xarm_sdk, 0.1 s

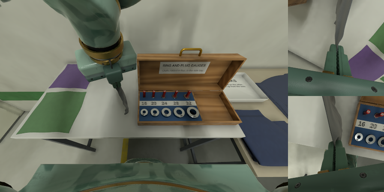R 353 86 260, 23 11 -97, 40 -92 -1, 2. L 568 179 260, -5 -1 -100, -40 92 1, 2. Base. Head 0 54. Camera 149 0 479, 58 0 -81, 0 -100 0
right.set_servo_cartesian([353.2, 86.0, 260.4, -179.6, -14.5, 23.5])
right.set_gripper_position(14)
left.set_servo_cartesian([568.3, 179.1, 260.4, 179.5, -2.8, -156.4])
left.set_gripper_position(15)
base.move(0.0, 0.0, 0.0)
head.move(0.1, 54.4)

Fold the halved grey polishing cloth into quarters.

right.set_servo_cartesian([348.6, 92.2, 246.0, -179.6, -14.5, 23.4])
right.set_gripper_position(4)
left.set_servo_cartesian([566.9, 186.4, 245.5, 179.3, -2.7, -156.4])
left.set_gripper_position(0)
base.move(0.0, -0.1, 0.0)
